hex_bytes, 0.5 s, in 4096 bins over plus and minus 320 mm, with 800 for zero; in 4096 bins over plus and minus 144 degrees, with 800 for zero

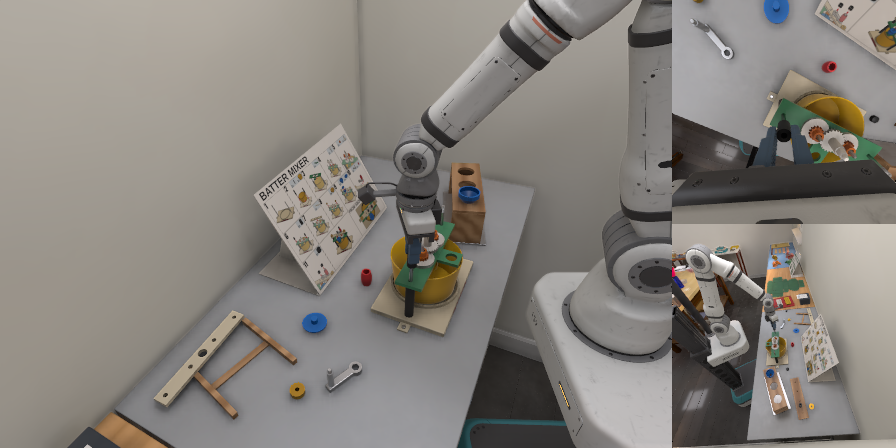R 112 548 627, 0 100 4, -7 -4 100, 18. Base. Camera 741, -4 60 80, 100 7 0

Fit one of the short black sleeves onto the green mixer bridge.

7FF7FB83C7FC801800FFF800800800
